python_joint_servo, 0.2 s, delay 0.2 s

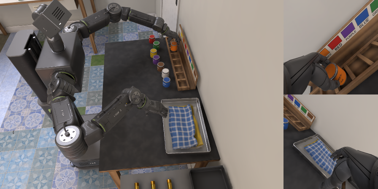R joints 122 74 -120 124 64 -60 58, 500 -291 151, 5 0 -100, 100 0 5, 72, tips 13 -3 104, 17 82 105, 3 82 105, -11 82 102, -23 82 89. L joints 95 43 -110 65 78 -38 33, 705 313 73, 9 0 -100, -100 0 -9, 39, tips 13 -13 105, 17 -66 106, 3 -63 105, -10 -57 102, -23 -59 92. Torso joints 636. Base. Camera 431 -829 998, 1 62 -79, 100 -8 -5
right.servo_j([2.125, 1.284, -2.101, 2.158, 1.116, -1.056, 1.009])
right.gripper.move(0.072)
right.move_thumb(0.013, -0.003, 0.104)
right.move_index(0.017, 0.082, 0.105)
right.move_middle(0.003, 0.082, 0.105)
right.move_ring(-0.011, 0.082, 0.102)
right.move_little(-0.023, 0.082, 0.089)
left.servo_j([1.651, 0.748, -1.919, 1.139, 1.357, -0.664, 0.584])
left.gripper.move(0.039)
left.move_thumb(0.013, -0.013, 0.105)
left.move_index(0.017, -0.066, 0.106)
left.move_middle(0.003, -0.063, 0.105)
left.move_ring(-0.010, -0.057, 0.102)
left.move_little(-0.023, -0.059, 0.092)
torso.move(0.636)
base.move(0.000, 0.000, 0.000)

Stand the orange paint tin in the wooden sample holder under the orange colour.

right.gripper.move(0.073)
right.move_thumb(0.013, -0.004, 0.104)
right.move_little(-0.023, 0.083, 0.089)
left.servo_j([1.632, 0.746, -1.921, 1.136, 1.342, -0.647, 0.596])
left.gripper.move(0.024)
left.move_thumb(0.014, -0.031, 0.102)
left.move_index(0.017, -0.054, 0.104)
left.move_middle(0.003, -0.057, 0.103)
left.move_ring(-0.011, -0.058, 0.102)
left.move_little(-0.023, -0.060, 0.092)
